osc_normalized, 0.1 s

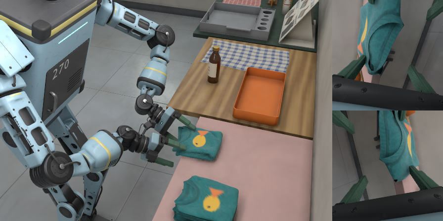R 496 11 777, 86 30 -41, 43 0 90, 100. L 494 132 778, 90 -10 -43, -43 -1 -90, 100. Base. Camera 792 -902 1703, -28 75 -60, 94 35 0

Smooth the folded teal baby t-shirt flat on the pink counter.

[0.013, 0.003, 0.027, 0.001, -0.045, 0.000, -0.09, 0.014, 0.000, 0.026, 0.001, -0.049, 0.002, -0.09, 0.000, 0.000, 0.000]
